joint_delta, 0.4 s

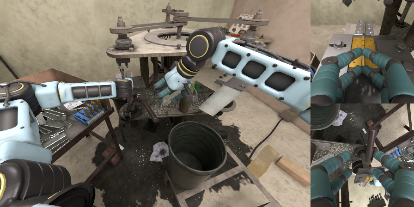R joints 108 -3 -85 68 108 -73 -68, 464 181 299, 9 44 -89, -79 58 21, 39, tips 19 -28 131, 19 28 131, -19 28 131, -19 -28 131. L joints 108 75 -118 111 -158 73 6, 576 484 213, 68 61 -41, 67 -75 0, 0, tips 18 6 130, 19 -7 131, -19 -7 130, -19 7 130. Torso joints 517. Base. Head 29 40. Camera 128 43 571, 67 36 -65, 48 -88 0

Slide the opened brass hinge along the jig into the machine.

R500500500500500500500501t500500500i500501500m500500500r500500500 L499500500496500496499500t500497499i500504499m500504499r500496499 B500500500 E500500
